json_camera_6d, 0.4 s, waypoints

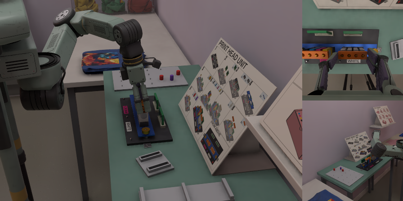R -32 6 1152, 16 86 48, 15 46 -88, 79. Base. Camera 644, -1 -88 -47
{"arm": {"position": [-0.032, 0.006, 1.152], "rotation": [0.975, -0.216, 0.059, 0.155, 0.459, -0.875], "gripper": 0.079}, "base": [0.000, 0.000, 0.000]}

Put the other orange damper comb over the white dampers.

{"arm": {"position": [-0.031, 0.004, 1.151], "rotation": [0.975, -0.216, 0.059, 0.155, 0.459, -0.875], "gripper": 0.094}, "base": [0.000, 0.000, 0.000]}
